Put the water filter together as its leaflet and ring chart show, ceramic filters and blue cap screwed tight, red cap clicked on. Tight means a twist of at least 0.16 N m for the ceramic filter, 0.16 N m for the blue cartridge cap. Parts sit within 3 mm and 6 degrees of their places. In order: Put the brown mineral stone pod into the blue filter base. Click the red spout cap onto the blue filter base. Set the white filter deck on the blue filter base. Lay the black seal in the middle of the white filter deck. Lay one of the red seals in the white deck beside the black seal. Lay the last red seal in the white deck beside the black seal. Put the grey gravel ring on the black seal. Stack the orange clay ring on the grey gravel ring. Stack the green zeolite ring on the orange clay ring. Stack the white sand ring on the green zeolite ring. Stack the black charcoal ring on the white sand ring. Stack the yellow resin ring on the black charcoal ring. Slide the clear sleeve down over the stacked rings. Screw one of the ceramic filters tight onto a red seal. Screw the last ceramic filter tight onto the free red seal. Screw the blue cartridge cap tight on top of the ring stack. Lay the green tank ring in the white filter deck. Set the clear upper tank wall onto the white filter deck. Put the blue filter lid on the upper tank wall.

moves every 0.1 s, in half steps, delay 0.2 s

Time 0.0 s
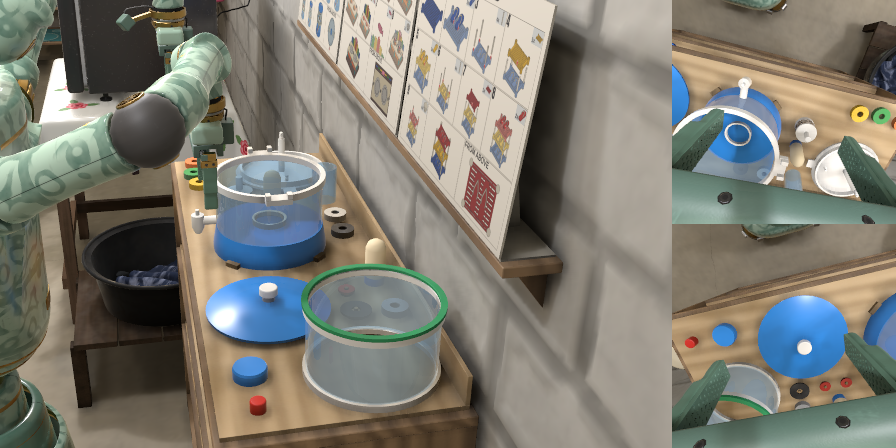C526 R451642577500600500477500597110e445589505 L422627669501600501476499597110e355577698

hold
L497498501
L496498505500502500500
R498498499 L491496514501506498500
R498498499 L485496525501510496500e475506506
L478496533501514496500e464506507
L472494539503518497500e458514511
L467496546503524497500e453520513
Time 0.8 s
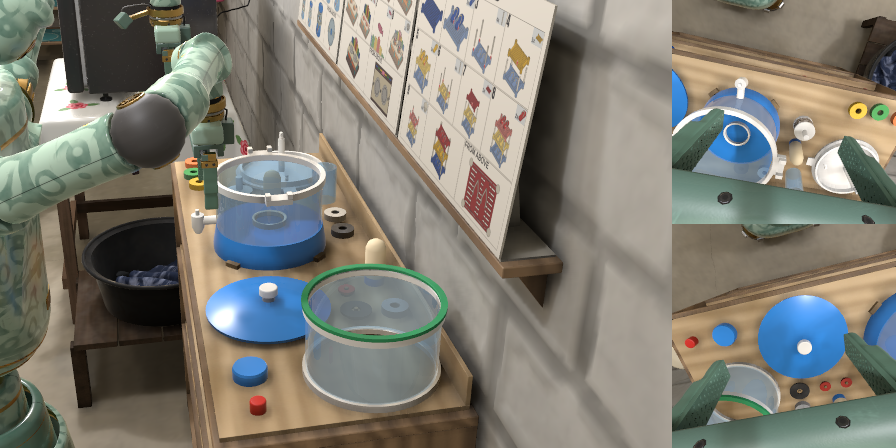C526 R451642577500600500477500597110e445589505 L420627673502600501481499598110e350579700

L464502549501530496500e448528516
L460506548502534494500e447538518
L459510545500540494500e447546518
L461518539499546496500e451552519
L465524533501552496500e461560520
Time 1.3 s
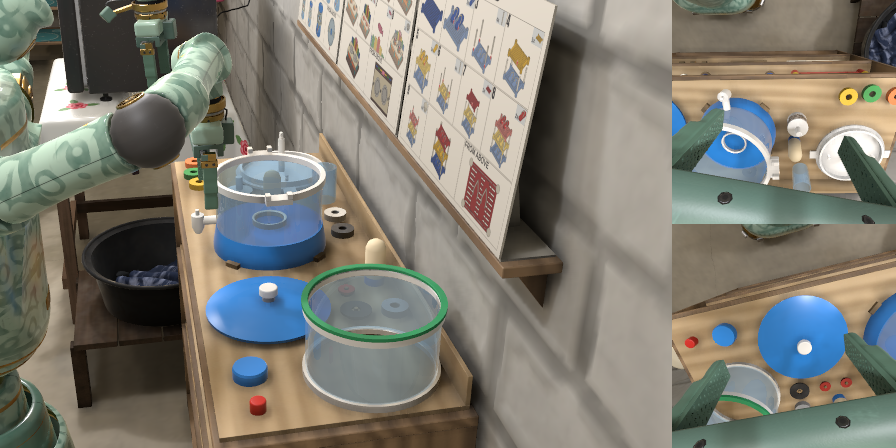C526 R451643577500600500477500597110e445589505 L410627686507600501508498600110e336588704

L471530524502560494500e470566519
L480534514501566492500e479570518
L490536505503572492500e493572519
L499536496505578491500e507570517
L512532485508582490500e524568517
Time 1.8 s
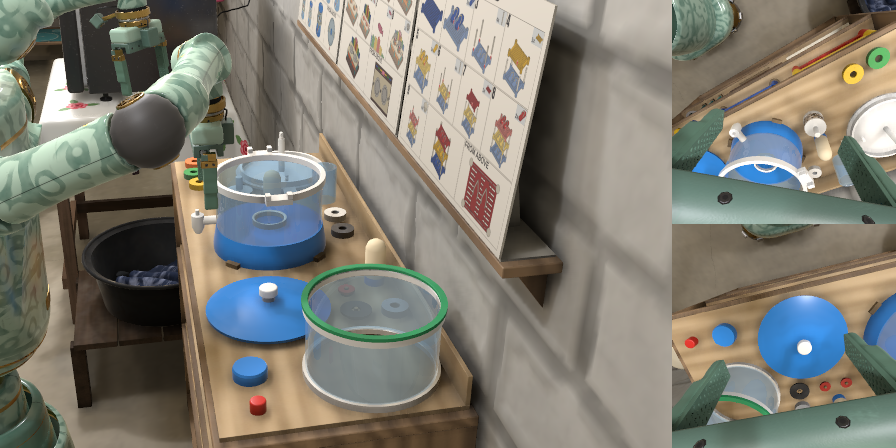C526 R451642577500600500477500597110e445589505 L403636692513599494564496577110e330607710

L520528477512586489500e538562517
L527522471515588488500e546556514
L531514464517588487500e556548511
L536506462522586486500e564528505
L539498461525584488500e564516503
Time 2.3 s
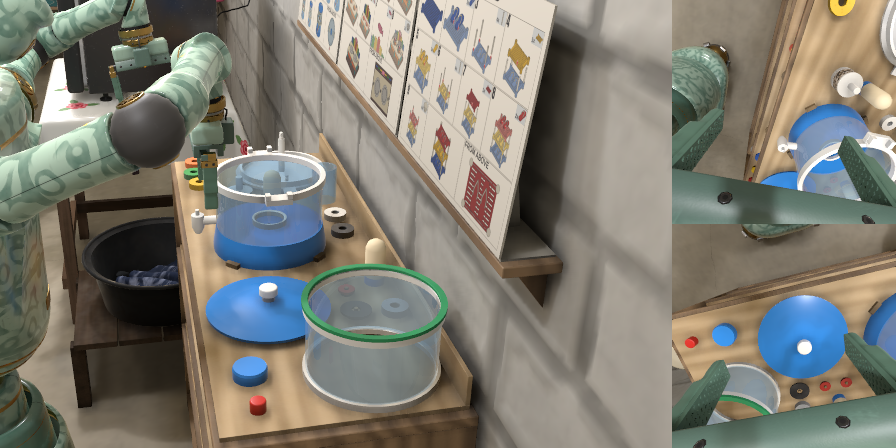C526 R452642577500600500477500597110e445589505 L408643687517598492598484514110e340623713

L536492462529580491500e563502501
L534488463529572491500e560494497
L531484466529568491500e554490496
L528484469528560493500e551490494
L522484474527552495500e542484493
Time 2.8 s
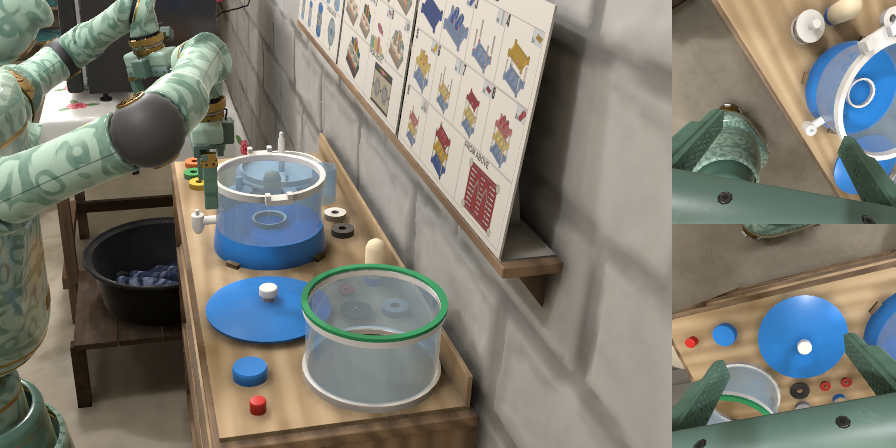C526 R451642577500600500477500597110e445589505 L418641677524597502578482439110e357624713

L518484479523544495500e529482495
L514484484518534496500
L509488486516524497500
L505492491511516499500
hold
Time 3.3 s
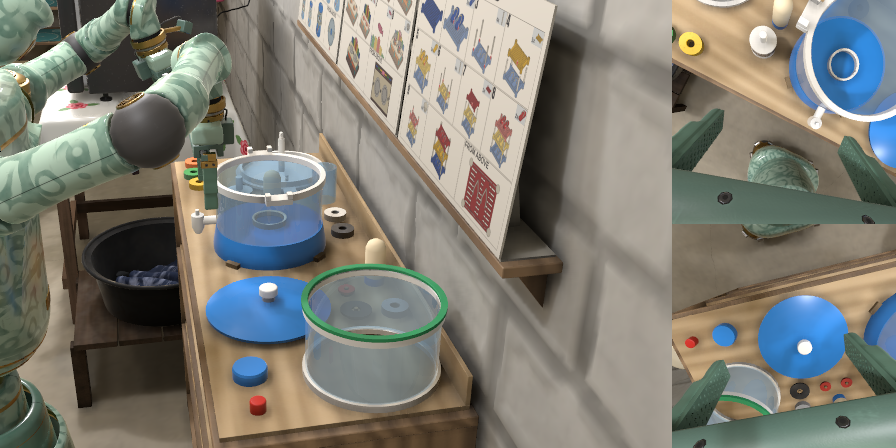C526 R451643577500600500477500597110e445589505 L424637671530595512544497410110e366620712

hold
hold
L501500498
L501500498501500498500
R497500501502500501500
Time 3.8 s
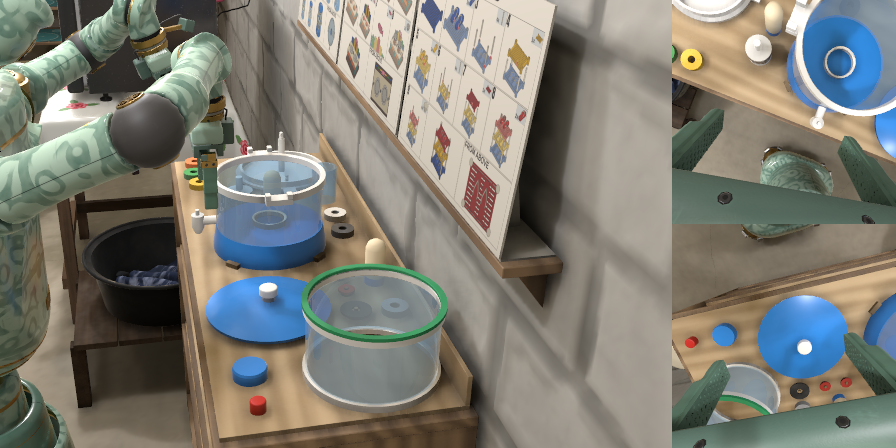C526 R451642577500600500477500597110e445589505 L424637670531594514540500408110e367620711

R492500504503500503500
R488500511506498506500e501502498 L498498499
R481500517512496508500e500502494
R475500523517496512500e501506490
R467498527519498517500e502508488
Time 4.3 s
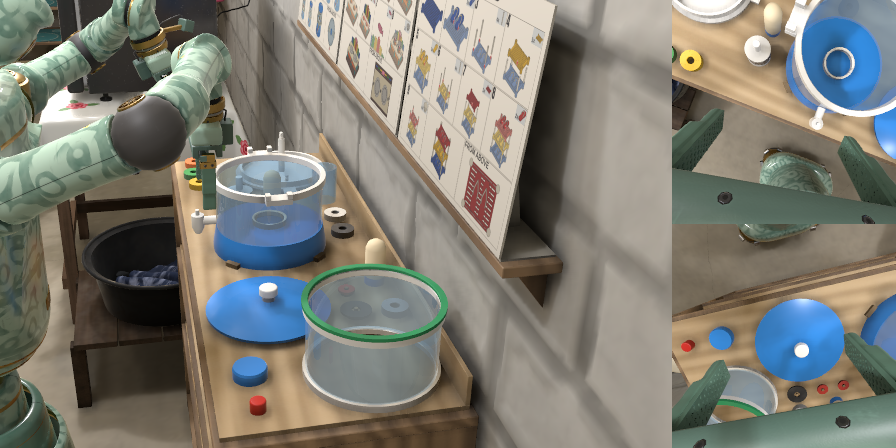C526 R450643578497600504476496597110e445590504 L424637670532594514540500408110e367620711

R463494534524498521500e502510488
R457488540530500523500e503516484
R451480544534502529500e503516484
R450470548538504532500e502516482
R448460552541508535500e502516482
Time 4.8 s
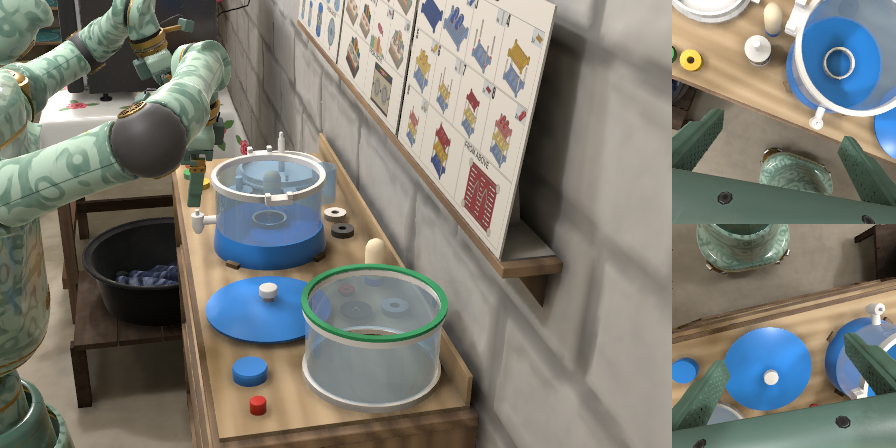C526 R440641587479595525478470593110e446593501 L424637670531594514540500408110e367620711

R449448554543512540500e502518477
R456430555546518545500e502524475
R467420554547524548500e502524477
R482408551548528552500e500528477
R500398544546534556500e502526471
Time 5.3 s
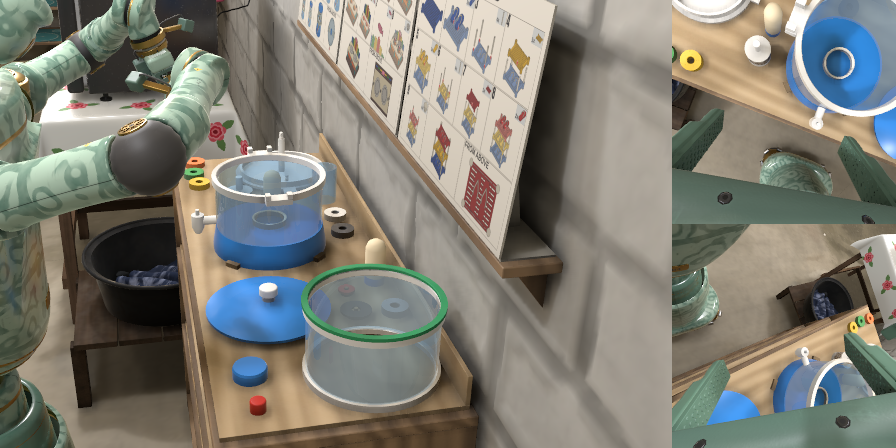C526 R427628602455565561505434575110e446597496 L424637670532594514540500408110e367620711

R522396535542542561500e499526472
R546398526539546564500e498526470
R571408516536552567500e498532470
R592426504529556569500e498534470
R610446489522558571500e495530471
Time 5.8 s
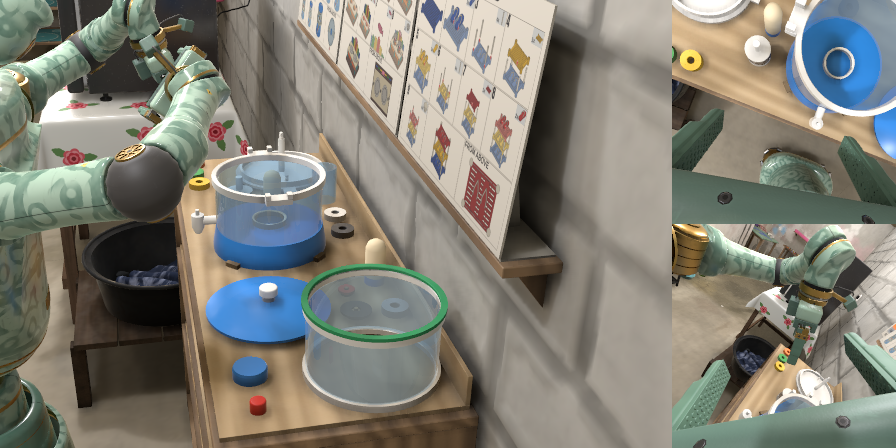C526 R433601612464511593565431533110e446603489 L424637670532594514540500408110e367620711

R624468473518560572500e492528468
R629488456514564570500e490528467
R628514441507564570500e490528469
R620542427501562570500e488526468
R606566418495560568500e487524470
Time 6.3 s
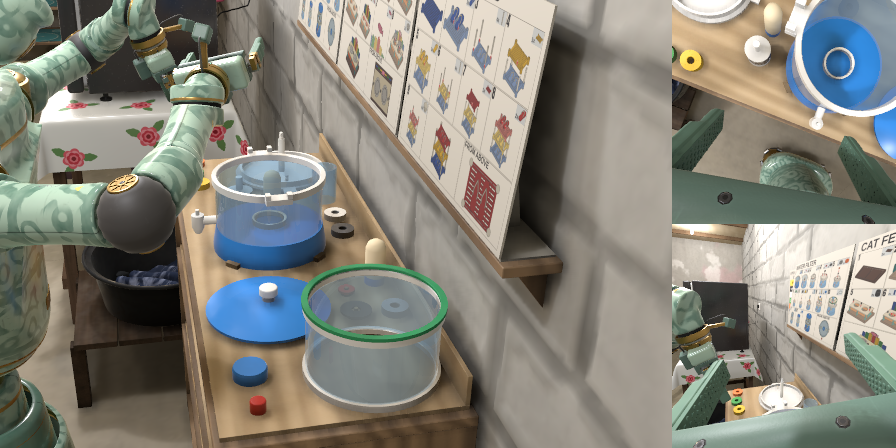C526 R464592606521489597596486477110e443610481 L424637670532594514540500408110e367620711

R584584410490558566500e486524472
R560596404484552564500e483520469
R536604400478548562500e484516473
R515606401474544557500e485514476
R496600401471538553500e484512478
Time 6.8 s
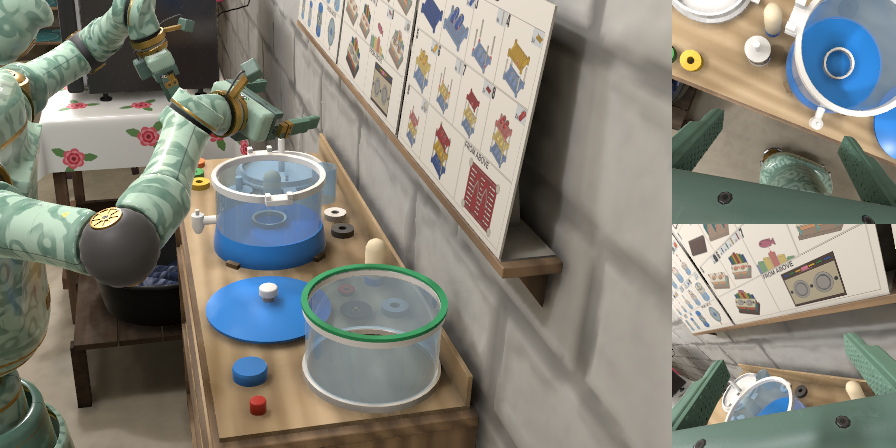C526 R488615580566529569559536428110e439616472 L424637670532594514540500408110e367620711

R481592402470532549500e484512480
R467584406469528546500e484512478
R461574410469522542500e485506482
R457562415469518536500e486506485
R455552423470514532500e488510485
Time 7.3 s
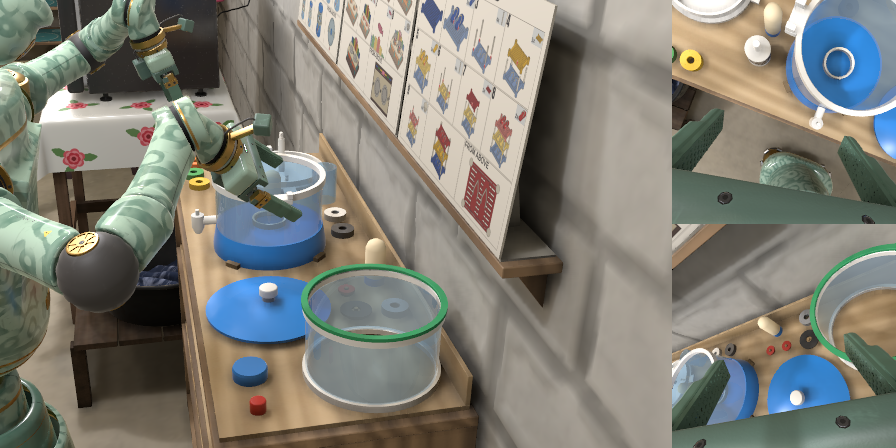C526 R482639554560571537520532407110e434619466 L424637670532594514540500408110e367620711

R456540430471510528500e489506488
R458532437473506524500e491504490
R462524445476504521500e491502490
R468518453480502516500e492502493
R474514459483500513500e492502493
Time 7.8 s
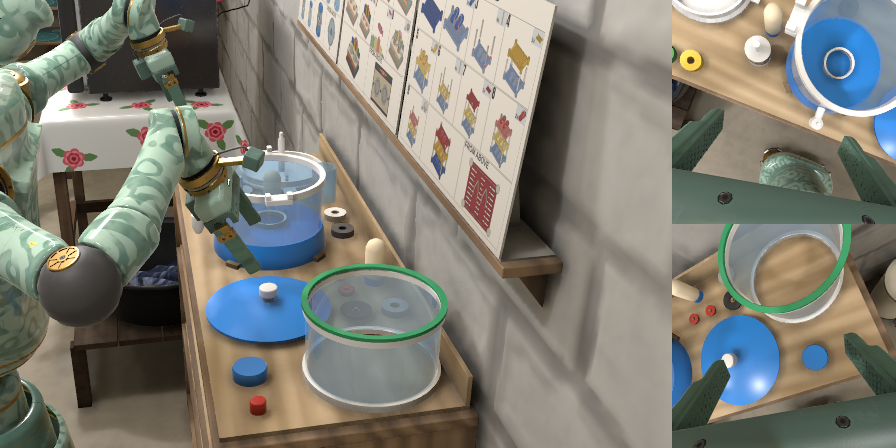C526 R472649538544589515507513401110e431621462 L424637670532594514540500408110e367620711

R479510468488500511500e494506494
R484506478490500509500
R489504483492500506500
hold
hold
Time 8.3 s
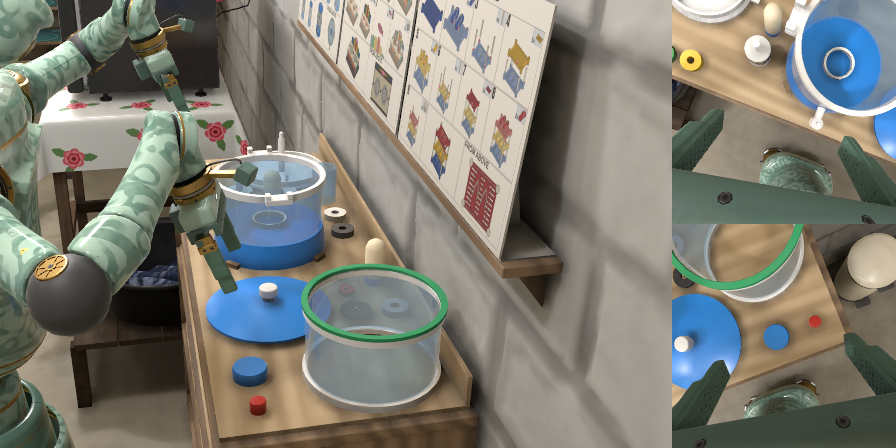C526 R466652529535594503506501400110e429622460 L424637670532594514540500408110e367620711

R498498499
hold
hold
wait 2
B501503500
B505509500
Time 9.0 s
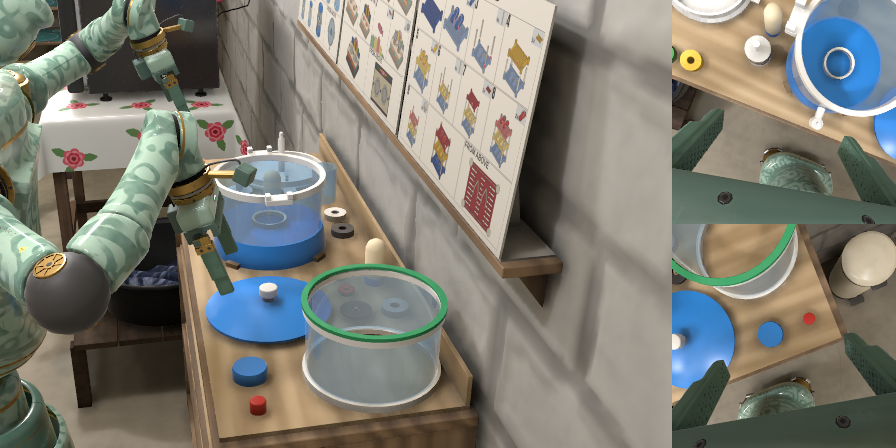C526 R466652528534594502506500400110e429622460 L424637670532594514540500408110e367620711

B510518500
B514526500
R501500504 B517533500
B520539500
B523544500
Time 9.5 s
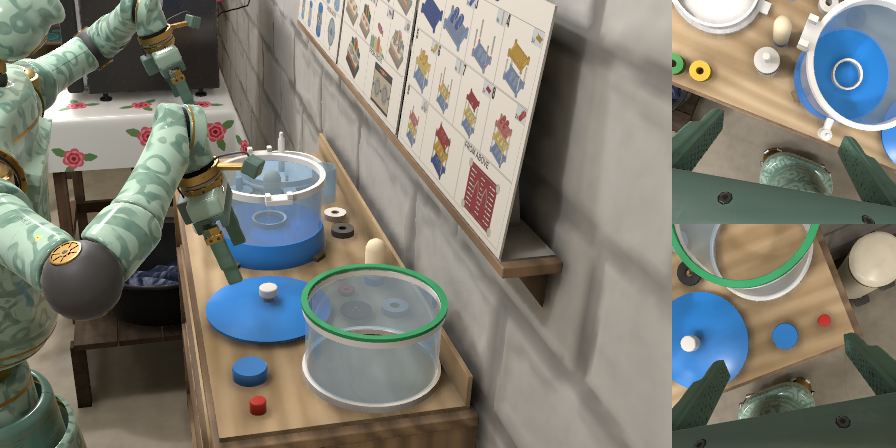C526 R469652540534594502506500400110e432622472 L427637682531594514540500408110e370620724

B524547500
B525549500
B525549500
B525548500
B523545500
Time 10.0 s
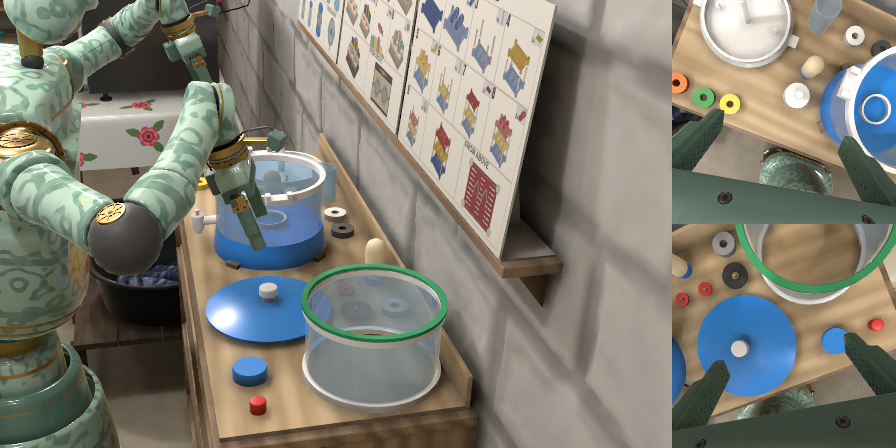C526 R476652568534594502506500400110e439622500 L434637710532594514540500408110e377620751

B520539500
L497498497500500500500 B518533500
B514527500
B509519500
B505509500
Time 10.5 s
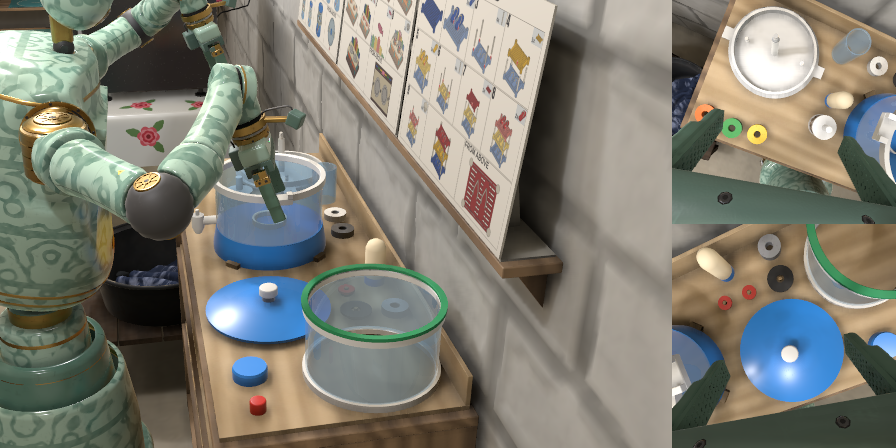C526 R481652590534594502506500400110e444622522 L440637732531594514540500408110e382620773

hold
hold
hold
hold
hold
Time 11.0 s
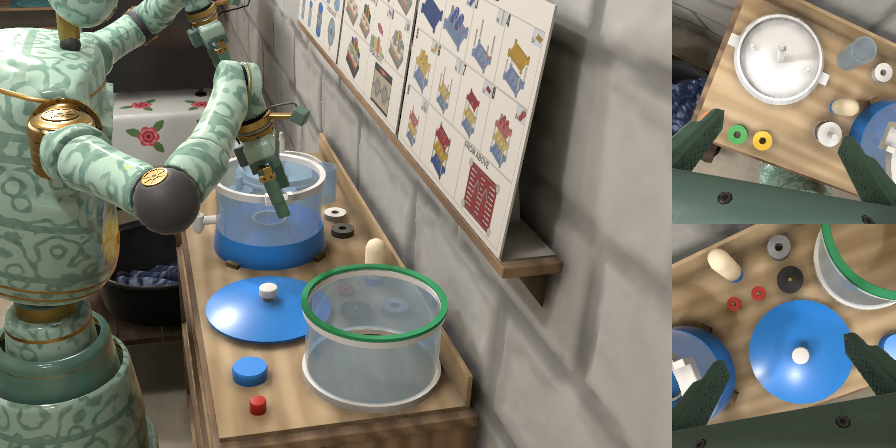C526 R482652592534594502506500400110e445622524 L440637734531594514540500408110e383620776

hold
R498506487500502500500 L501508492499504502500
R496514473499504502500 L503520484499510504500
R496528450501506503500 L509538467497518509500e516510497
R496540427501510503494 L512556453495526513476e523512493
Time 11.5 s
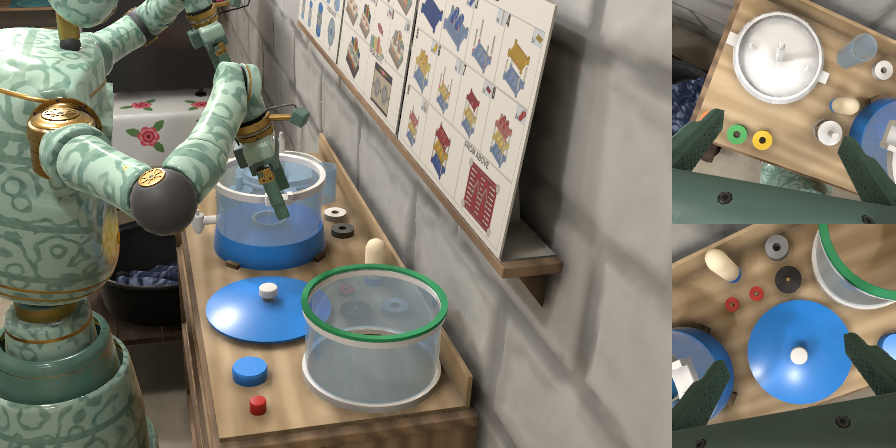C526 R482654589534594502505500400110e443623522 L441639733531594512537500407110e384621775

R495548411499512504500 L513564445495532513500
R494550407499514504481 L514572441497536516467
R494552407501514503500 L515574444497536516500
R493554404501512503480 L516574442499534516473
R493552404499512502500 L514572441500534517500
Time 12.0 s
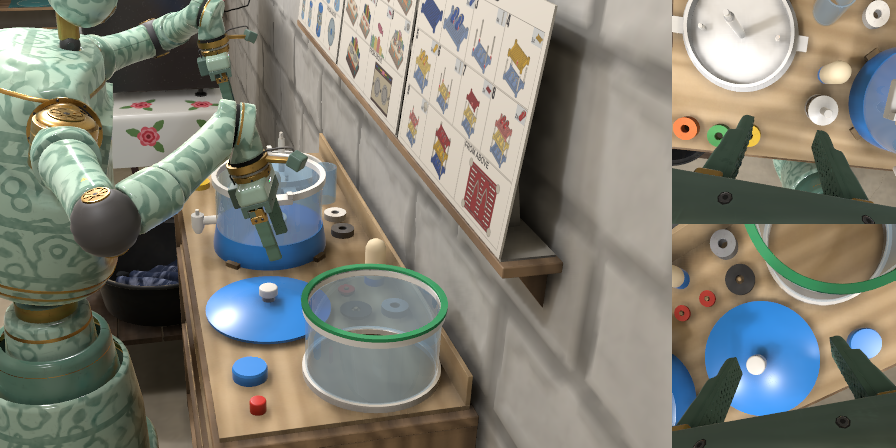C526 R480667567531595498493500400085e421624509 L445657718518598502508500400056e395630771

R493552403499514502481 L516574442500534517500
R492552406499512502500 L514570448501532515500
R492554406501512503494 L513564451502530513500
R493554404501512503500e456494493 L510546465501522509500
R493552404499512502500 L505528479500512506500
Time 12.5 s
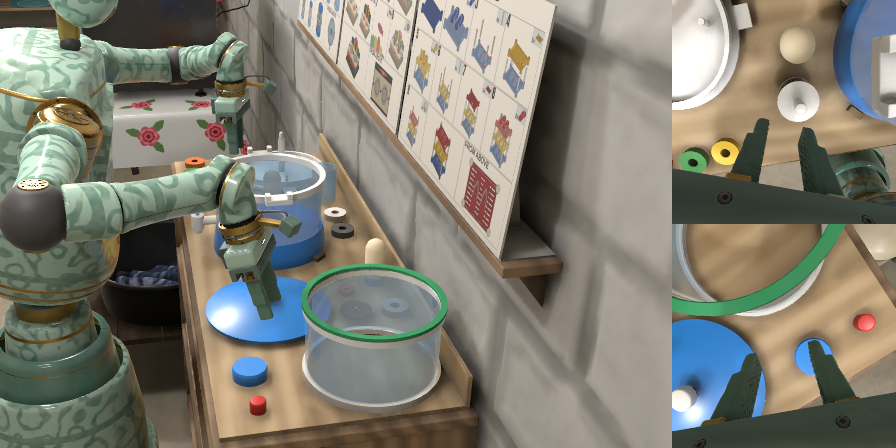C526 R479682541528596495482500402040e403618505 L449677704503600500477500403030e409643761

R492548413499512502500 L501512490501506503500
R493546423499512502500
R496532444499508502500
R495518465500506500500
R497508484
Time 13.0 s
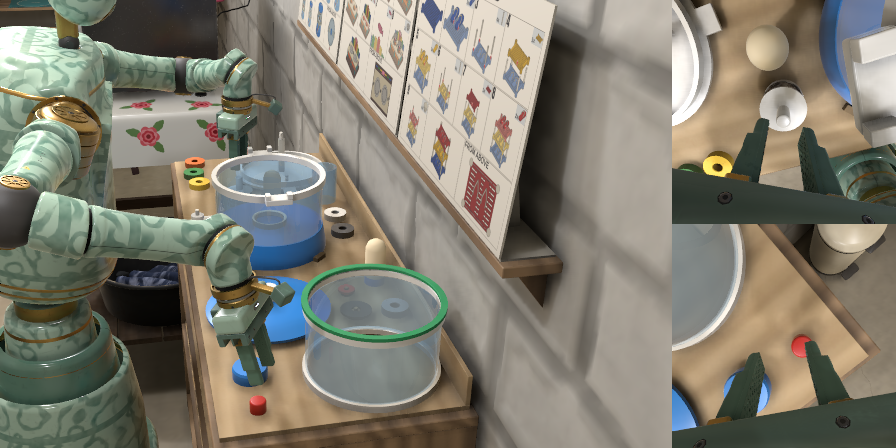C526 R477695519525597493473500404040e397618504 L450681701500600500471500404030e411646758

hold
R500498500
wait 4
R499498502 L497498501
hold
hold
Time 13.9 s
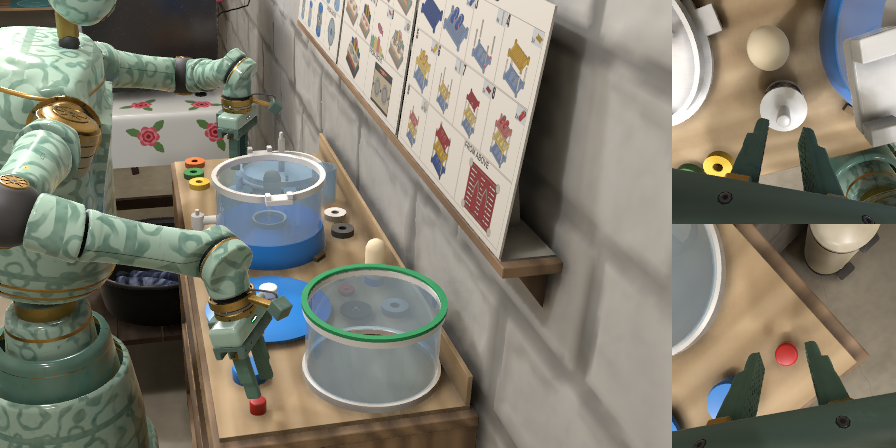C526 R477696517525597493471500404040e397618504 L450681701500600500471500404030e411646758

hold
E508491
E530468
E557439
E577419
E577418
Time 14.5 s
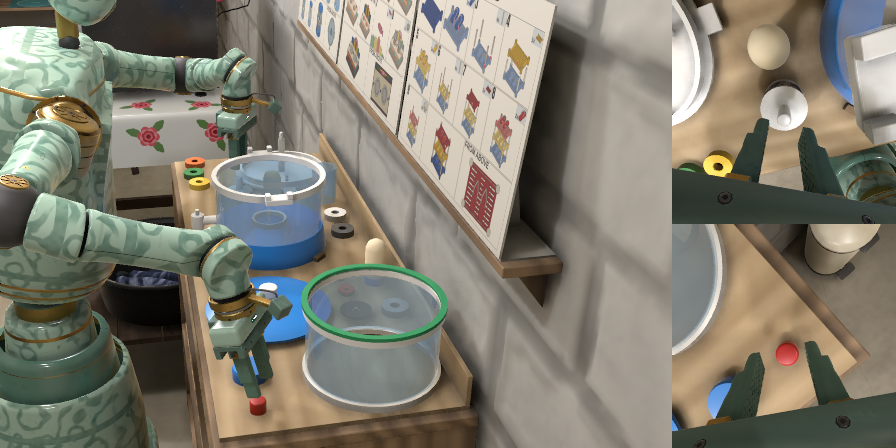C526 R477695517525597493471500404040e397618504 L450680701500600500471500404030e411646758

E557439
hold
hold
hold
hold
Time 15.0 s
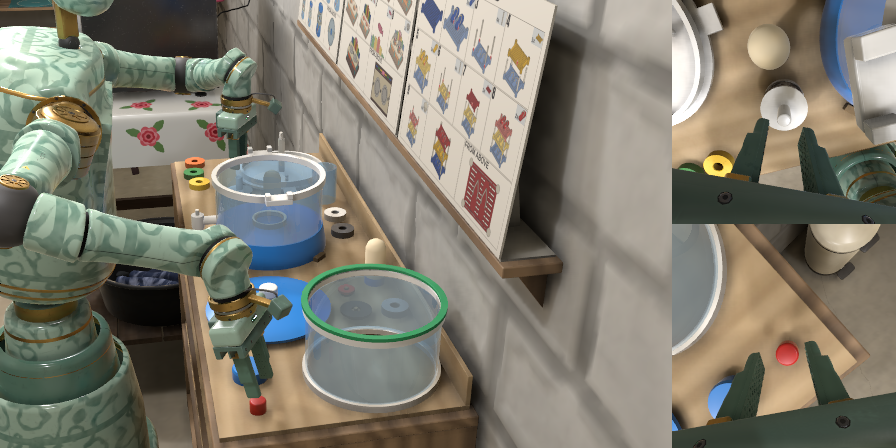C526 R477695517525597493471500404040e397618504 L450680701500600500471500404030e411646758

hold
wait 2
E488507
E462521
E429539
E405552
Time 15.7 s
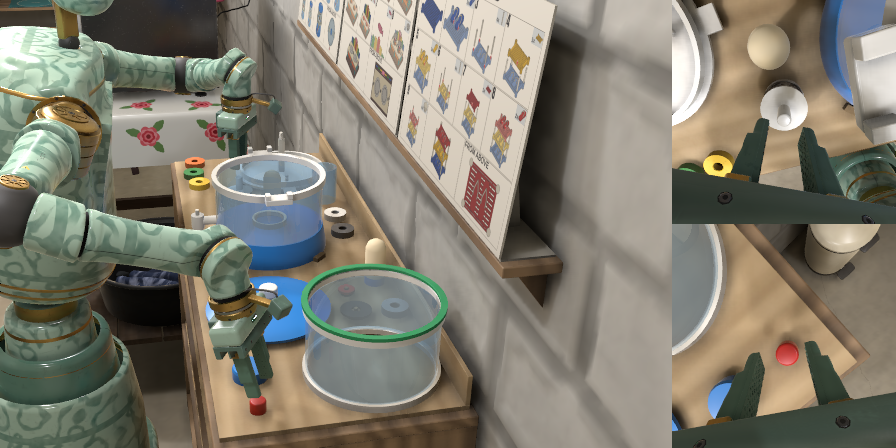C526 R477695517525597493471500404040e397618504 L450680701500600500471500404030e411646758

E399556
E415547
E446530
hold
hold
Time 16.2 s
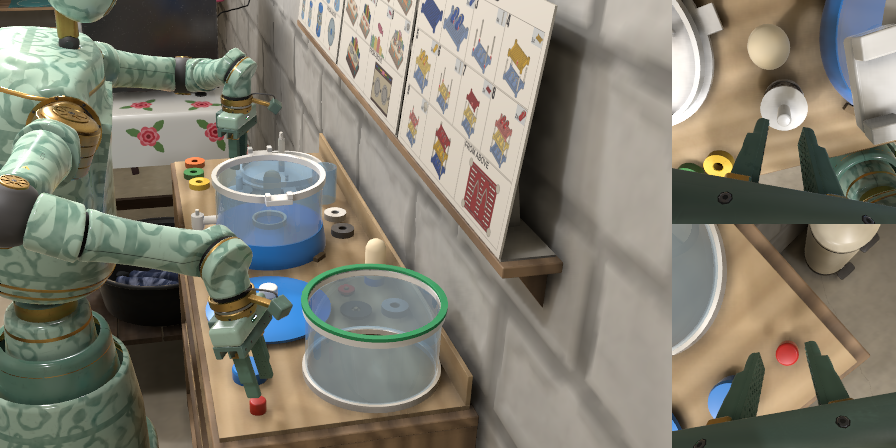C526 R477695517525597493471500404040e397618504 L450680701500600500471500404030e411646758

hold
hold
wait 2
L500510500
L498524500498500500500
L498538500e489542496
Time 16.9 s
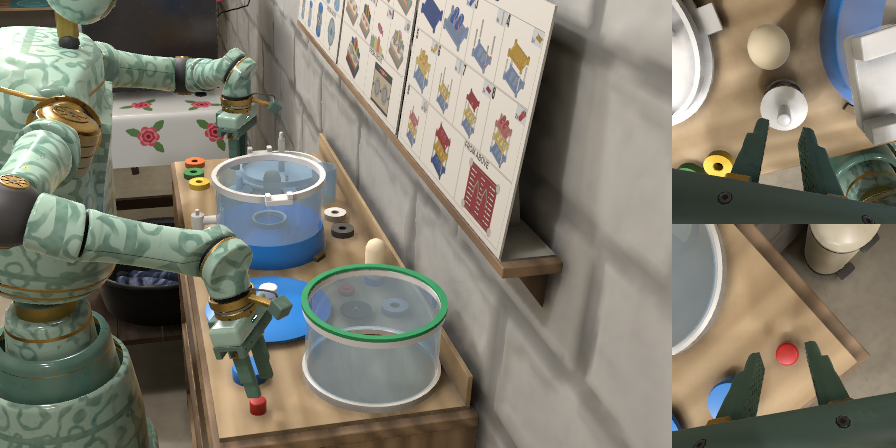C526 R477695517525597493471500404040e397618504 L450681701500600500471500404030e411646758

L498546502
L500542500
L500532500
L498522500
L498514500
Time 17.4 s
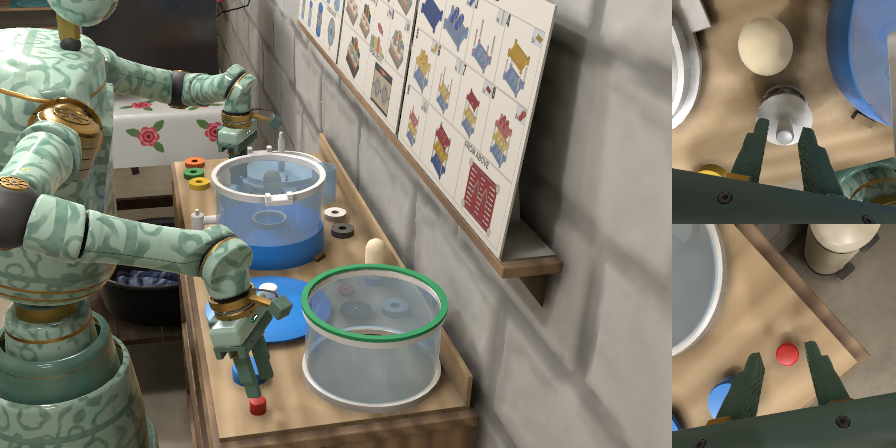C526 R477695517525597493471500404040e397618504 L450691701500600500471500404030e407656756

L500506500
L500502500
hold
L498500500500500500470
hold
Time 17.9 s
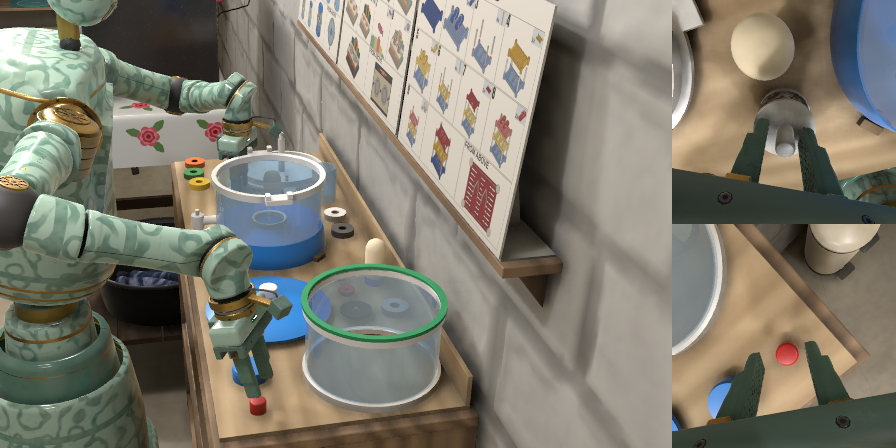C526 R477695517525597493471500404040e397618504 L450694701500600500471500404030e406658756

hold
hold
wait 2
L500488500
L498476500500498500500
L494454499500496500500
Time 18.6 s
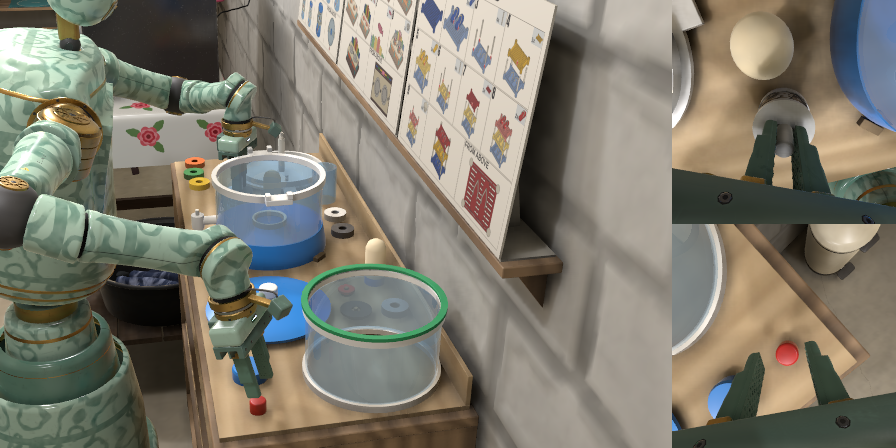C526 R477695517525597493471500404040e397618504 L450693701500600500471500404015e407657756

L491432496500492500500
L483414493500486500500
L474404487502480502500
L471400480501476504500e526406503
L474400473499474504500
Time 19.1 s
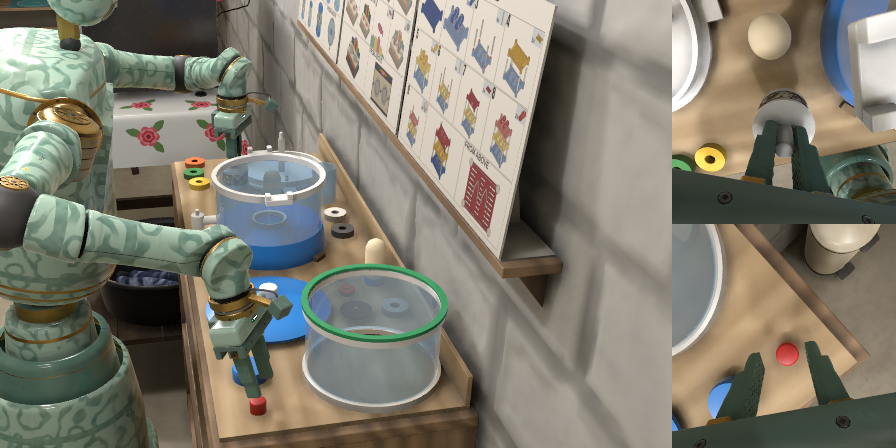C526 R477695517525597493471500404040e397618504 L446675699500600500481500402015e412640760

L483408460500472502500
L493418450502472500500
L509432441500474498500
L522446435498474498500
L537466432499474496500
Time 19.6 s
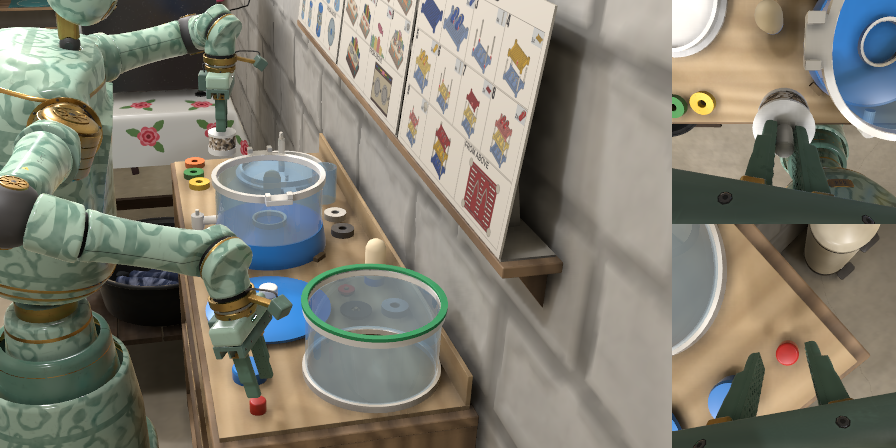C526 R477695517525597493471500404040e397618504 L443652688499600500506500400015e420616753

L549486430501476494500
L558508429501474496500e547502431
L563528434501472496500e545522431
L561550444498470498500
L556566451498470500500
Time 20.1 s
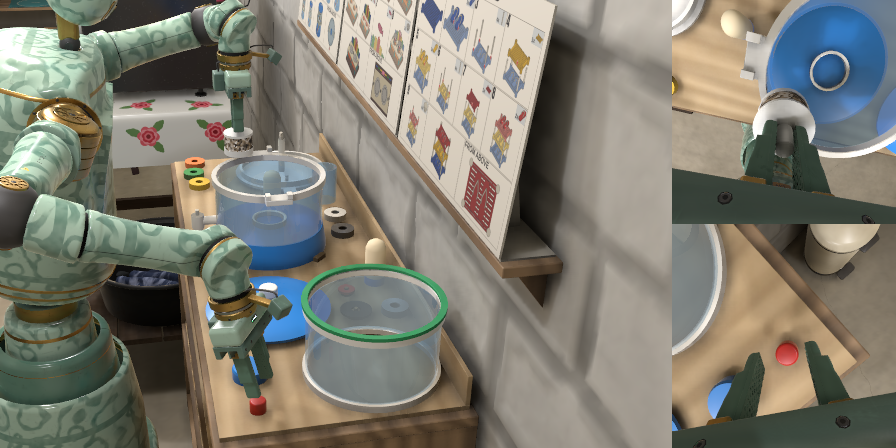C526 R477696517525597493471500404040e397618504 L457651669502600501531501405015e433612735

L548572460498470502500
L541568467498474502500
L529550477498480500500
L517530487498488498500
L507514495
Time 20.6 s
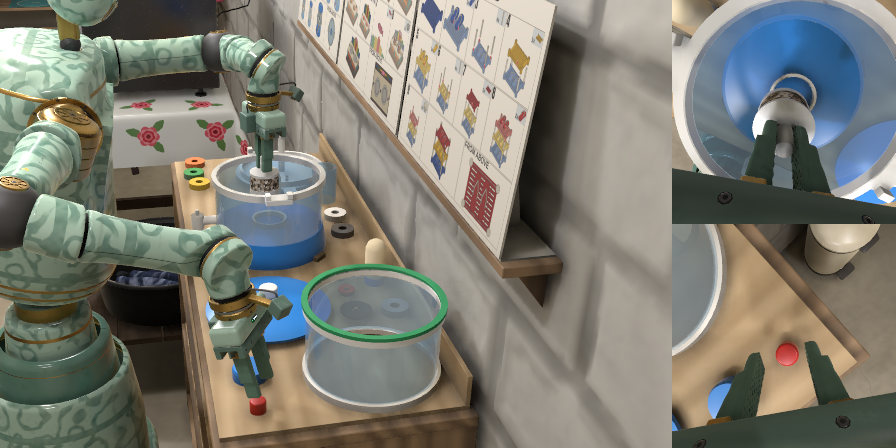C526 R477695517525597493471500404040e397618504 L469668659500600500553500415015e439623724

L500504498500498500500
hold
hold
L500510500
L500520500
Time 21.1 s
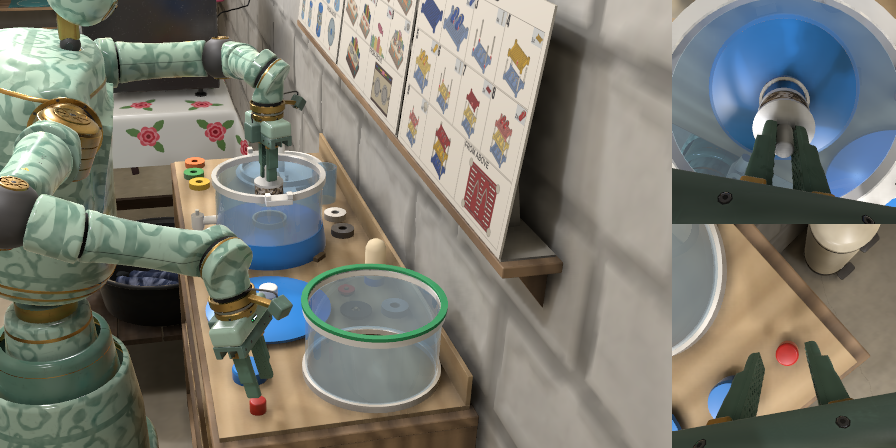C526 R477695517525597493471500404040e397618504 L470670658500600500555500417015e439625723

L500524500
L500524500
L500520500
R500500500 L498512500
R498508502 L498510500
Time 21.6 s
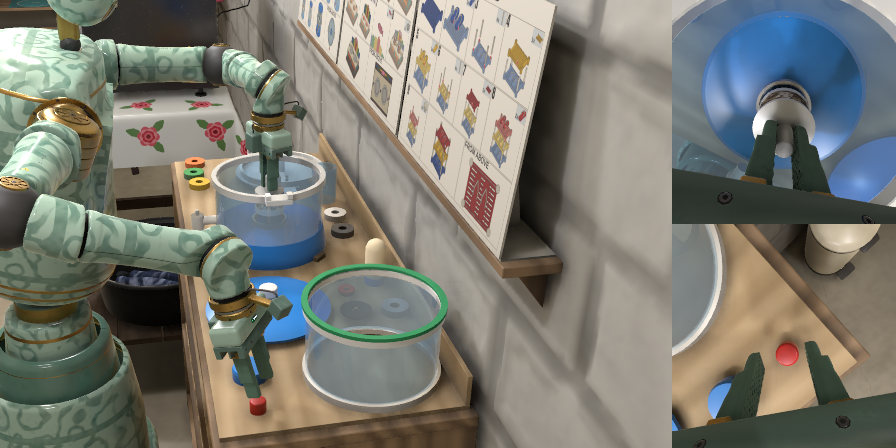C526 R477695517525597493471500404040e397618504 L470676658500600500555500417015e439629723

R494518501 L500510500
R494528501 L500510500
R494534501 L498510500
R496532499 L498510500
R498524500 L498506502
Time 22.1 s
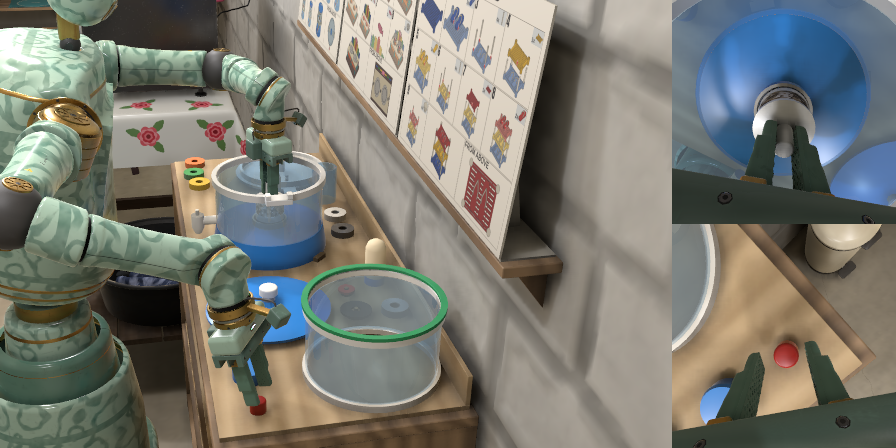C526 R476701517525597493471500404040e398619504 L470679658500600500555500417015e439632723

R498516500 L500504502
R498510502 L500504500
hold
hold
hold
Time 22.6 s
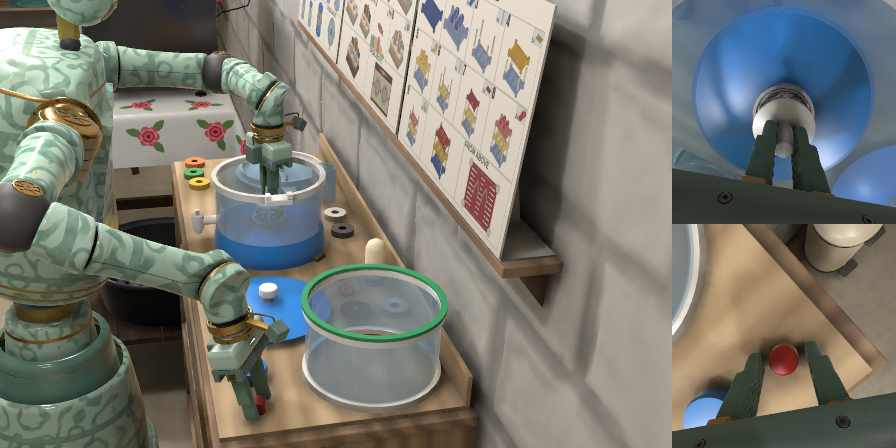C526 R475706517525597493471500404040e400619504 L470681658500600500555500417015e438633723

R500498500500500502478 L498500500500500500514
L498500500500500500513
hold
R498500500
L500498502
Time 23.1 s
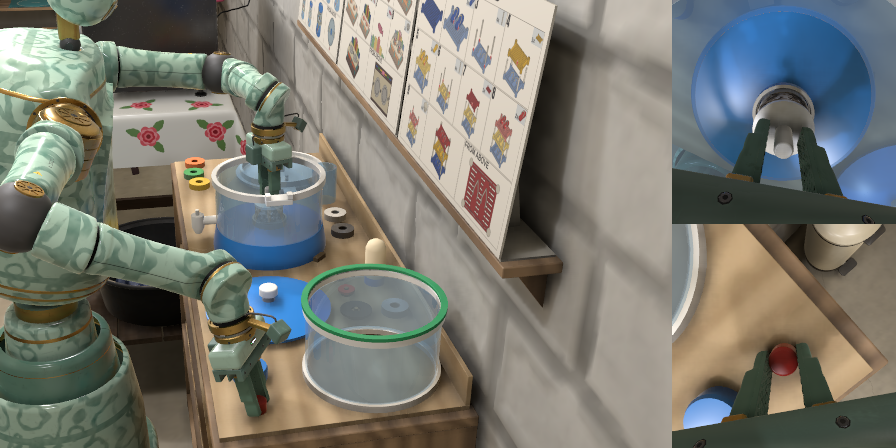C526 R476706517524597493471500404025e400620504 L470681658500600500555500417028e438633722

hold
hold
hold
R498488500500500500490 L498486500
R497478504500498500500 L498470500
R496468522500494502500 L498450500
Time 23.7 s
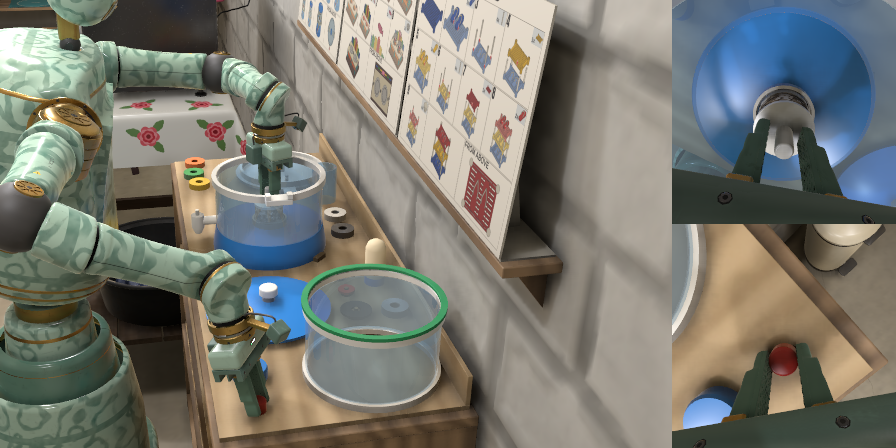C526 R475705517524597493471500404025e400619504 L470680658500600500555500417028e438632723

R492464545501490504500 L500438502e502462500
R485464572503486507500 L501442508
R481466594502484511500 L500454520503500496500
R477470606502484513500 L502460547505500493500
R476476609502484513500 L502464576506500489500
